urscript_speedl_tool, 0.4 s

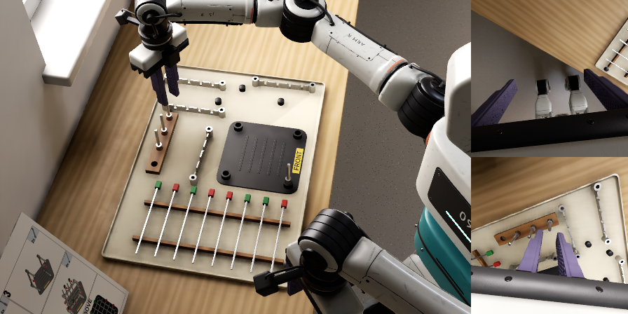R -197 1154 1038, 1 100 -1, 65 0 76, 26. L 86 997 420, 0 100 0, -44 0 90, 128. Camera 1260, -3 80 60, 100 4 0

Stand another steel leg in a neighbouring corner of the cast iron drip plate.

speedl(in_tool([0.013, 0.000, 0.004, 0.02, 0.00, 0.03]), a=5) # right
rq_move(204) # right
speedl(in_tool([0.000, 0.000, 0.000, 0.00, 0.00, 0.00]), a=5) # left
rq_move(0) # left
